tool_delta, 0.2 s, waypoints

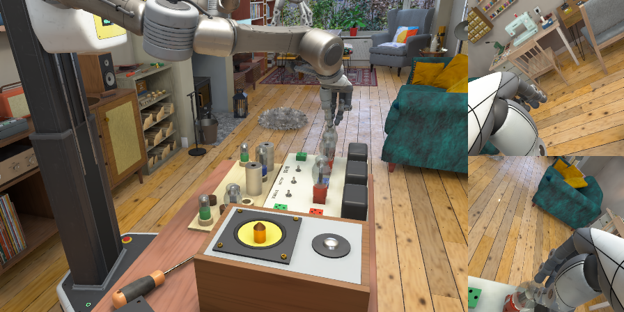R 254 313 919, 2 100 -1, 62 -1 78, 6, tips 17 39 135, 26 61 136, 6 61 134, -11 44 70. L 185 91 1269, 0 100 0, -100 0 9, 104, tips 9 10 133, 25 -112 135, 7 -113 135, -11 -113 131. Camera 488, -2 40 92, 100 5 0

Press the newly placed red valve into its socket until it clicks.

R503497515501501500494t500504499i500498499m500498500r500500498 L500498501500500500500
